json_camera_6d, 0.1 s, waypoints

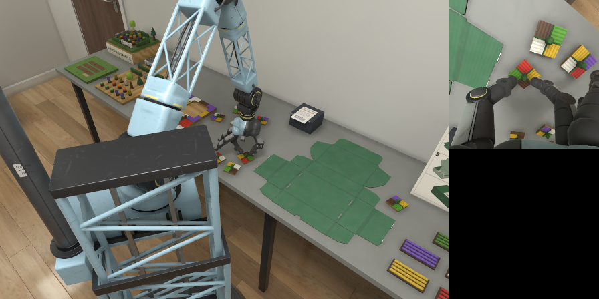R 93 4 1424, 2 75 66, -96 -16 22, 25, tips 0 -25 176, 30 124 157, 0 23 178, -30 124 157. Base. Camera 999, -2 -75 -66
{"arm": {"position": [0.093, 0.004, 1.424], "rotation": [-0.272, 0.638, -0.720, -0.962, -0.162, 0.219], "gripper": 0.025, "thumb": [0.000, -0.025, 0.176], "index": [0.030, 0.124, 0.157], "middle": [0.000, 0.023, 0.178], "ring": [-0.030, 0.124, 0.157]}, "base": [0.000, 0.000, 0.000]}

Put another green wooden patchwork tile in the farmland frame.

{"arm": {"position": [0.092, 0.014, 1.432], "rotation": [-0.271, 0.639, -0.720, -0.962, -0.162, 0.219], "gripper": 0.017, "thumb": [0.000, -0.020, 0.176], "index": [0.030, 0.124, 0.157], "middle": [0.000, 0.018, 0.178], "ring": [-0.030, 0.124, 0.157]}, "base": [0.000, 0.000, 0.000]}
